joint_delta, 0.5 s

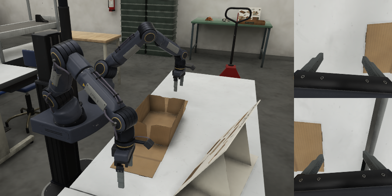R joints 12 37 -10 79 -15 57 154, 520 -393 60, 0 0 -100, 24 -97 0, 106. L joints -3 45 -65 84 31 59 117, 432 507 60, 0 0 -100, -4 -100 0, 106. Torso joints 443. Base. Camera 879 -1022 684, -37 83 -41, 91 41 1

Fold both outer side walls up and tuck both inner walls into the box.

R511539493525505431505500 L527538538518531443486500 B500500500
